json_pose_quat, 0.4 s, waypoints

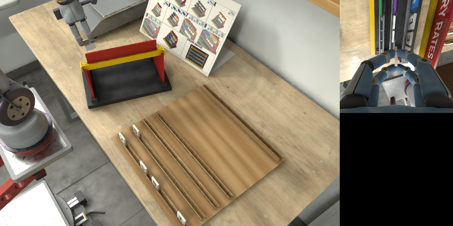R 596 81 228, 10 -14 -99, -24 -97 11, 0, tips 19 -8 147, 18 8 147, -18 4 146, -18 -6 145. Base. Camera 332 -745 900, 36 47 -80, 79 -61 0
{"arm": {"position": [0.596, 0.081, 0.228], "rotation": [0.062, 0.990, -0.115, 0.059], "gripper": 0.000, "thumb": [0.019, -0.008, 0.147], "index": [0.018, 0.008, 0.147], "middle": [-0.018, 0.004, 0.146], "ring": [-0.018, -0.006, 0.145]}, "base": [0.000, 0.000, 0.000]}

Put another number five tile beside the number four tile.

{"arm": {"position": [0.597, 0.088, 0.173], "rotation": [0.057, 0.980, -0.179, 0.070], "thumb": [0.019, 0.004, 0.141], "index": [0.018, -0.011, 0.138], "middle": [-0.018, -0.010, 0.138], "ring": [-0.018, 0.008, 0.139]}}
